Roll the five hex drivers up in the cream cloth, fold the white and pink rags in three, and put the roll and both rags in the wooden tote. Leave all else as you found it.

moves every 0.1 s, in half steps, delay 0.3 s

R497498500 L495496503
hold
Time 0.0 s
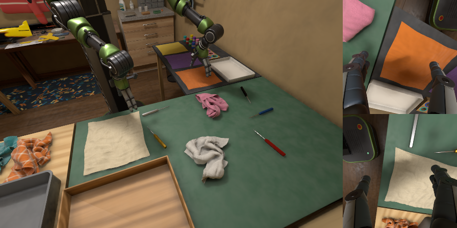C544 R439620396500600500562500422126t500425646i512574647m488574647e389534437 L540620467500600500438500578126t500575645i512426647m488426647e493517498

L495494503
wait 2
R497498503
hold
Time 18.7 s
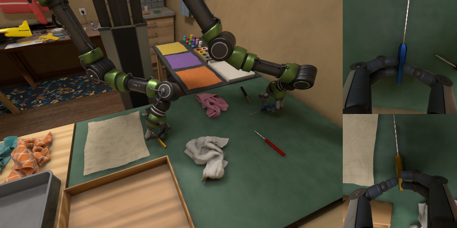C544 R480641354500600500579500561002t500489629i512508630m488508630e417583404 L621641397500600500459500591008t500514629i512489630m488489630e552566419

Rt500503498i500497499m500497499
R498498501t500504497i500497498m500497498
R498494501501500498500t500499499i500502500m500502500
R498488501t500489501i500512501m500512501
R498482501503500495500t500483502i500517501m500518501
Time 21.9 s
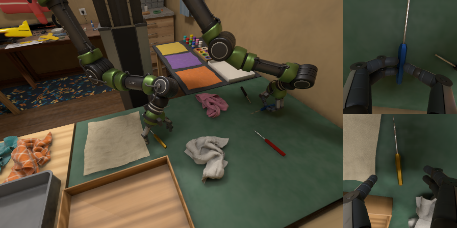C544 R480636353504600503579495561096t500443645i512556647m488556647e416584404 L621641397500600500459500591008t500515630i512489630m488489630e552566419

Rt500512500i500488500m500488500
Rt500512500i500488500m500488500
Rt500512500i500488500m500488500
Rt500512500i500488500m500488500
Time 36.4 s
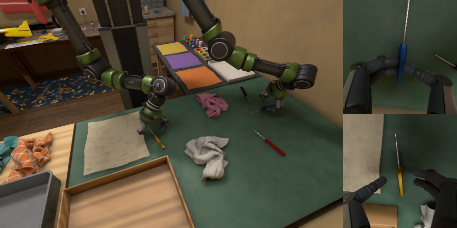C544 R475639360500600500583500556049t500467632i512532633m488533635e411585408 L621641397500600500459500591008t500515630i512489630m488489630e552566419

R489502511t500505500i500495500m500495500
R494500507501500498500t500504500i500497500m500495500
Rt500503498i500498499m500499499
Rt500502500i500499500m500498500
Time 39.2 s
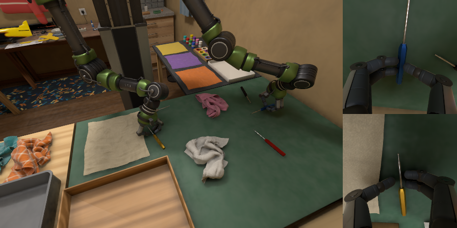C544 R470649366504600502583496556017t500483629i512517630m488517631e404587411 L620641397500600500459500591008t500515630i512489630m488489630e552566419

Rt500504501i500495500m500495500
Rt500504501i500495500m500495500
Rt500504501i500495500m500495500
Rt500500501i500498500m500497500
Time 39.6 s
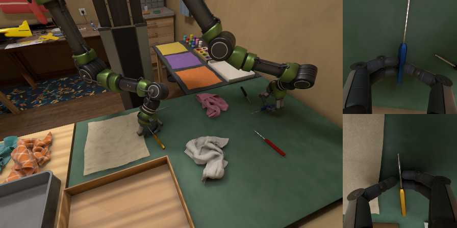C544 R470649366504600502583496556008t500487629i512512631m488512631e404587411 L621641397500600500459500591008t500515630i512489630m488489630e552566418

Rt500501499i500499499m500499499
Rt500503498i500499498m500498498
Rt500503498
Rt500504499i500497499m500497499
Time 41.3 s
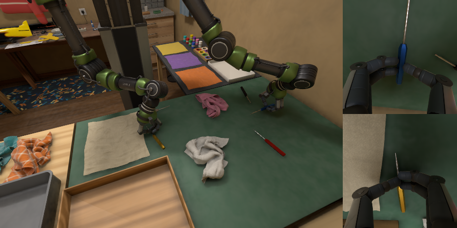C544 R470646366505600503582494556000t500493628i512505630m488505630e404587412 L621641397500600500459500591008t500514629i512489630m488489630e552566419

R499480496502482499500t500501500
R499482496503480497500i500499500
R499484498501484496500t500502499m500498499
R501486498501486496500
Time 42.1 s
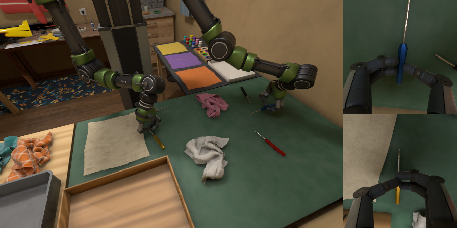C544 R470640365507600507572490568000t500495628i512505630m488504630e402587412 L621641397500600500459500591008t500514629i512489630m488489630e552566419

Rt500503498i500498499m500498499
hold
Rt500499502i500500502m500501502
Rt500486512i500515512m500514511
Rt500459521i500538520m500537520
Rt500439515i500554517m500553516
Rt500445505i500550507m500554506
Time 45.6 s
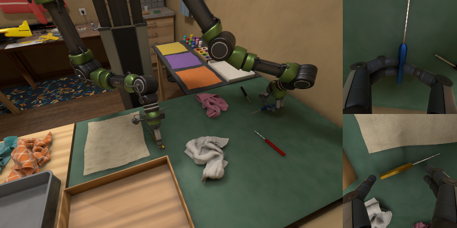C544 R478637354500600503467497594104t500438645i512560647m488560647e398588413 L621641397500600500459500591008t500514629i512489630m488489630e552566419

R504496493498476499500
hold
hold
hold
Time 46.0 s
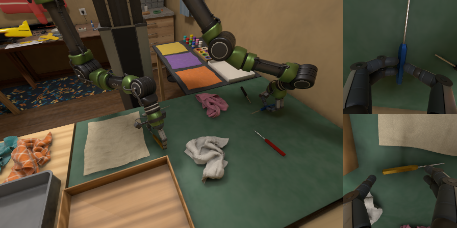C544 R480637351499600501445498584104t500438645i512560647m488560647e398588413 L621641397500600500459500591009t500515630i512489630m488489630e552566419

hold
R498506501
R498512501
R498522501
R498528501499500498500
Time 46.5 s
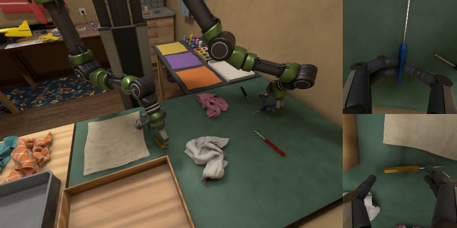C544 R480636351499600501441499580104t500438645i512560647m488560647e398588413 L621641397500600500459500591009t500515630i512489630m488489630e552566419

R498530501
R496528501
R498522501
R498518501 Lt500496498
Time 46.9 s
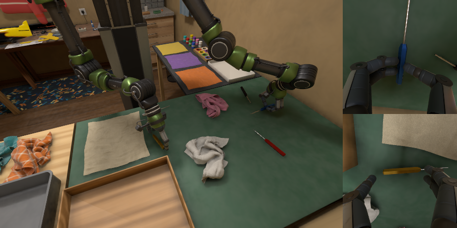C544 R480639351499600500441499580104t500438645i512560647m488560647e398588413 L621641397500600500459500591009t500515630i512489630m488489630e552566419

R499514502
hold
R498506501
hold
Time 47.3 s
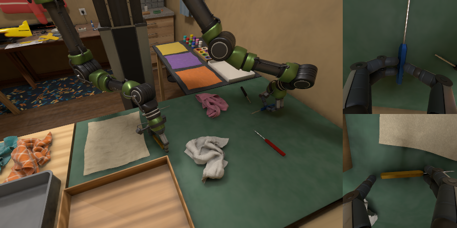C544 R480644351500600500441500580104t500438645i512560647m488560647e398588413 L621641397500600500459500591009t500515630i512489630m488489630e552566419

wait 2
Rt500505500i500496500m500495500
R498500501
Rt500505500
Rt500505500i500495500m500495500
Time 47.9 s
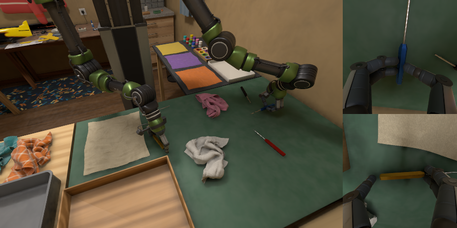C544 R480645351500600500441500580104t500438645i512560647m488560647e398588413 L621641397500600500459500591008t500515630i512489630m488489630e552566419

Rt500505500i500495500m500495500
Rt500505500i500495500m500495500
Rt500505500i500494500m500494500
Rt500505500i500494500m500494500
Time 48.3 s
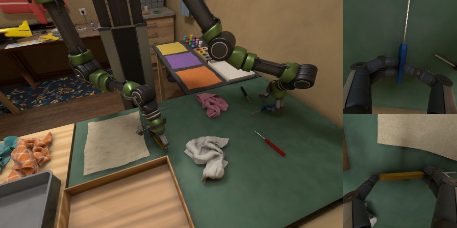C544 R480645351500600500441500580096t500444645i512558647m488556646e398588413 L621641397500600500459500591008t500515630i512489630m488489630e552566419

Rt500500501i500499500m500494500
Rt500499500m500494500
Rm500494500
Rm500494501
Rm500493501
hold
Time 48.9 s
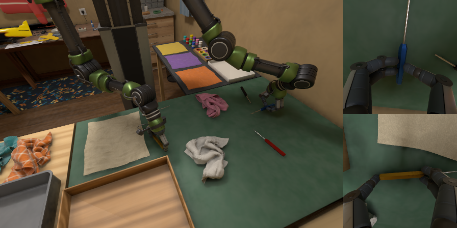C544 R480645351500600500441500580087t500447646i512554646m488550646e398588413 L621641397500600500459500591008t500515630i512489630m488489630e552566419

R498500499498500499500
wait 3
Ri500498500m500499500
Rt500506500i500495500m500496500
Rt500511500i500491501m500492500
Rt500513500i500490501m500489500
Rm500490500
Rt500513500i500489500m500489500
hold
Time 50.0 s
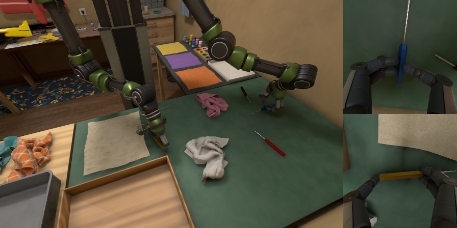C544 R480645351500600500441500580085t500448645i512553646m488548646e398588413 L621641397500600500459500591008t500515630i512489630m488489630e552566418

hold
R498500501
R498498501
R498494501
R497490503
R497484503
R497480503t500513499i500489500m500491499
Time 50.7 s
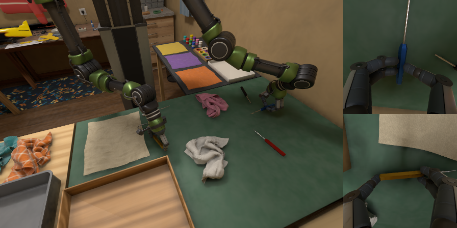C544 R480645351500600500441500580081t500450645i512550646m488546646e398588413 L621641397500600500459500591008t500515630i512489630m488489630e552566419

R498472501
R498468501
R498470501
R498476499
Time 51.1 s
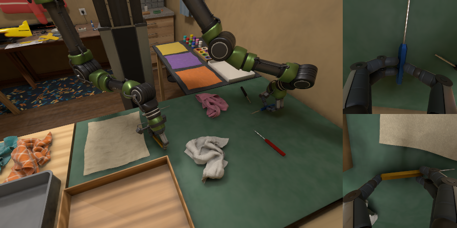C544 R480643351500600500441500580076t500453645i512549646m488542647e397588413 L621641397500600500459500591008t500515630i512489630m488489630e552566419

R498484499
hold
hold
hold
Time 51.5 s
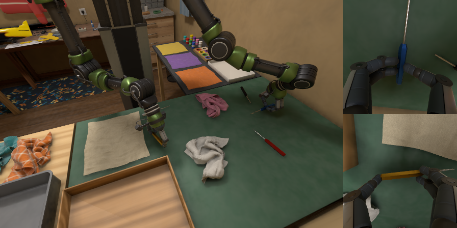C544 R480638351500600500441500580076t500453645i512549646m488543647e397588413 L621641397500600500459500591008t500515630i512489630m488489630e552566419

hold
R486498505500508500500
R473498509500516500500 Li500504497m500503498
R453498514500528500500
R440498517500538500500
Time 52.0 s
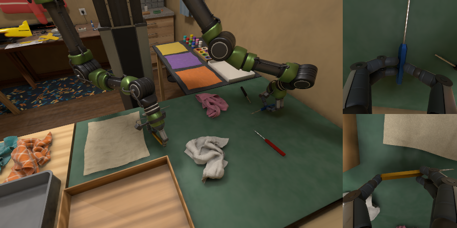C544 R480637351500600500441500580076t500453645i512549646m488543647e398588413 L621641397500600500459500591008t500515630i512489630m488489630e552566419

R428500520500546500500
R426498522500548500500
R426500522500548500500
R426498522500548500500
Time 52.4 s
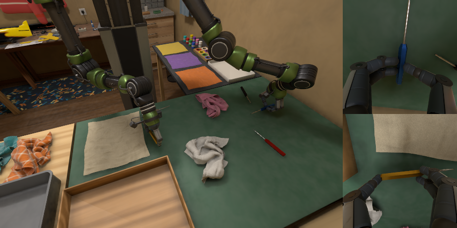C544 R474637353500600500452500587076t500453645i512549646m488543647e394588416 L621641397500600500459500591008t500515630i512489630m488489630e552566419

R424500521500548500500
R424498521499548502500
R424498521499548502500
R426498522500548500500
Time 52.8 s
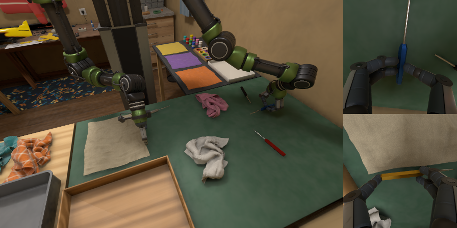C544 R462637356500600500477500597076t500453645i512549646m488543647e386588421 L621641397500600500459500591008t500515630i512489630m488489630e552566418

R430500521500548500500
R435500520500548500500
R443502518499548502500
R450502518499546502500
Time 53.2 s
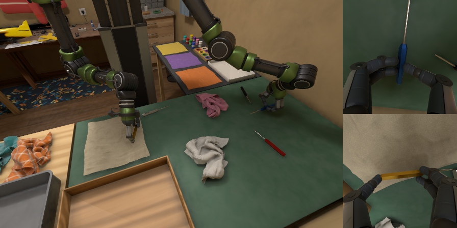C544 R450637359500600500504500600076t500453645i512549646m488543647e379587426 L621641397500600500459500591008t500515630i512489630m488489630e552566418

R452504516500546500500
R454504517500546500500
R454504517500546500500
R454504517500546500500
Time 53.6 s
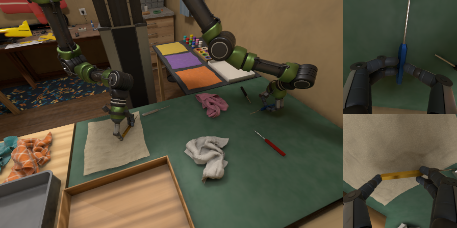C544 R441637362500600499531500595076t500453645i512549646m488543647e375586429 L621641397500600500459500591008t500515630i512489630m488489630e552566418

R455504515500546500500
R455504515500546500500
R454504517500544500500
R454504517502544501500
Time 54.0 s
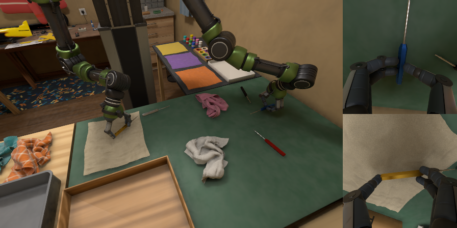C544 R433638365500600499555500584076t500453645i512549646m488543647e373586431 L621641397500600500459500591008t500515630i512489630m488489630e552566418

R454502517502546501500
R455502515500546500500
R454502517500546500500
R457504515500544500500
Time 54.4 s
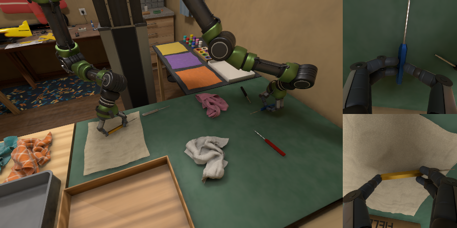C544 R426639367501600499574500567076t500453645i512549646m488543647e371585433 L621641397500600500459500591008t500515630i512489630m488489630e552566418

R461508514499538502500
R470510511499530502500
R480516507
R489518503500510500500
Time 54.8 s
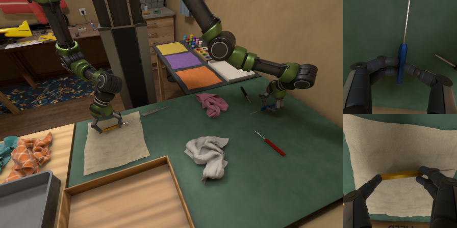C544 R419639370501600500589500545076t500453645i512549646m488543647e371584436 L621641397500600500459500591008t500515630i512489630m488489630e552566418

R495518503
R498514501
R499510502
hold
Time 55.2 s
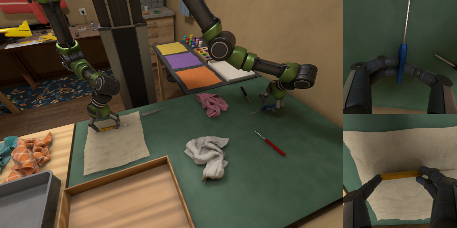C544 R415642371500600499594500533076t500453645i512549646m488543647e371584438 L621641397500600500459500591008t500515630i512489630m488489630e552566418

hold
R498500501
hold
hold
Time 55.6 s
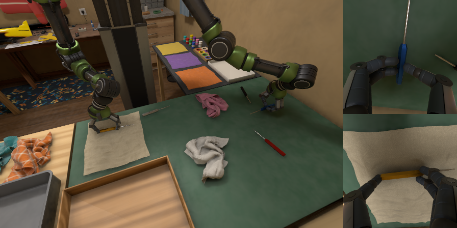C544 R415644371500600499595500532076t500453645i512549646m488543647e371584438 L621641397500600500459500591008t500515630i512489630m488489630e552566418

R498502501t500510500i500490501m500492500
Rt500502501i500496501m500500501
Rt500494501i500503501m500509501
R498502501t500491500i500505500m500512500
Rt500491500i500505500m500514499
Rt500495500i500505500m500512499
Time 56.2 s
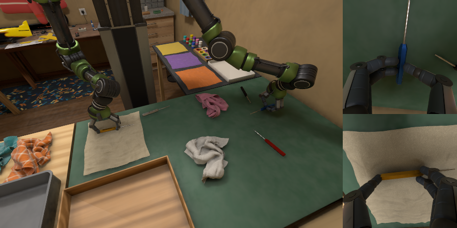C544 R415644371500600500595500532077t500452646i512550647m488543647e371584438 L621641397500600500459500591008t500515630i512489630m488489630e552566418

Ri500503500m500508499
hold
Rm500499500
Ri500499500m500497500
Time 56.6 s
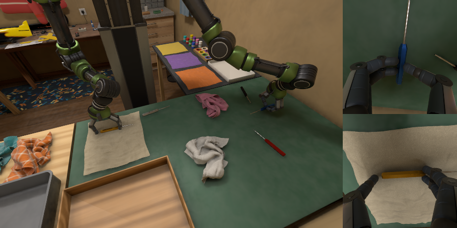C544 R415644371500600500595500532096t500444646i512556647m488557647e371584438 L621641397500600500459500591008t500515630i512489630m488489630e552566418

Rm500496500
L496496501500502500500
R498496499500498500500i500499500 L492494498498508499500
R498492499 L487490494496516499500
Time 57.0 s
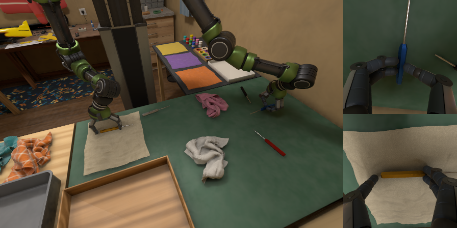C544 R415644371500600499595500532096t500444646i512556647m488557646e371584438 L621641397500600500459500591008t500515630i512489630m488489630e552566418

R499486498500496500500 L480486490494528498500
R497480495501494498500 L474480489494538498500
R493476488501492498500 L468478487494544498500
R487474480501488496500 L466476487494546498500
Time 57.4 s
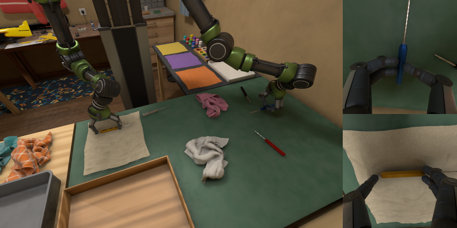C544 R415643371500600500594500533095t500444646i512556647m488556646e371584438 L620640396500600499464501593008t500515630i512489630m488489630e551567419

R478474467501486496500 L467476485492546498500
R472472457502482494500 L467476485492546498500
R467472452503482495500 L459476483494546498500
R464470449503480495500 L447478480496546499500
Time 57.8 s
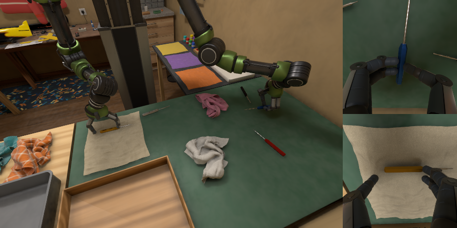C544 R414640368501600500593499538095t500444646i512556647m488556646e371584438 L615637394500600495488505599008t500515630i512489630m488489630e543573421

R464470447502480494500 L432480476498544499500
R462470447502480494500 L422480475500542500500
R456470449502482494500 L414480473502542499500
R445468448501486496500 L412482473502542499500
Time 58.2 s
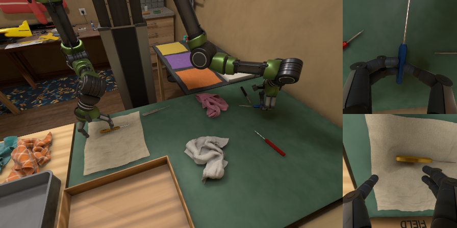C544 R409635360504600503588495547095t500444646i512556647m488556646e376584440 L608633391499600492514508599008t500515630i512489630m488489630e534578423

R435466448501490498500 L412482473502544499500
R427464448500492500500 L412482473502544501500
R423462448500494500500 L412482473502542501500
R420462450500494500500 L410482472502542501500
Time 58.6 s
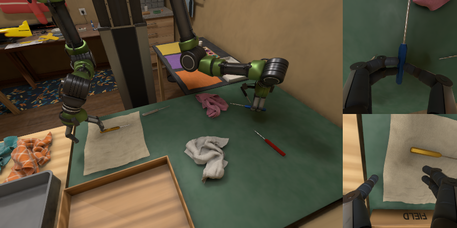C544 R402630352507600505583491556095t500444646i512556647m488556646e382585439 L594630386498600493537507593008t500515630i512489630m488489630e523583426

R420462450498494499500 L408484472502542499500
R420464450498494501500 L404486472502544499500
R420462450498494501500 L399492473501544498500
R422464450499494502500 L395494474501546498500
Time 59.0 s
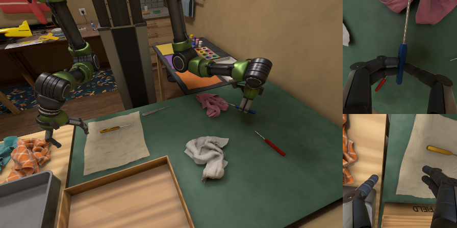C544 R390624343508600505580491559095t500444646i512555647m488555646e388587434 L580628381497600495559506581008t500515630i512489630m488489630e513586430

R435468458 L393496476501546498500
R449476468499496502500 L391496475501546498500
R470486482 L390498477501546498500
L391498475501546498500
